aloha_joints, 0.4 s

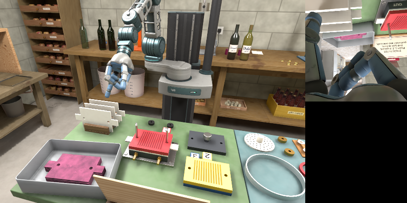R joints 103 -90 2 129 -8 5 -49, 485 -220 190, 70 -2 -71, 55 65 53, 160, tips 0 -94 157, -23 0 97, 0 92 158, 14 0 130. Torso joints 546. Base. Camera 1117 77 510, -86 -19 -48, -22 98 1
[1.801, -1.573, 0.040, 2.250, -0.143, 0.083, -0.853, 1.00, 0.000, -0.094, 0.157, -0.023, 0.000, 0.097, 0.000, 0.092, 0.158, 0.014, 0.000, 0.130, 0.546, 0.000, 0.000, 0.000]

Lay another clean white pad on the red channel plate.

[2.035, -1.453, 0.224, 2.297, -0.437, -0.198, -1.892, 1.00, 0.000, -0.094, 0.157, -0.024, 0.000, 0.098, 0.000, 0.091, 0.158, 0.017, 0.000, 0.128, 0.544, 0.000, 0.000, 0.000]
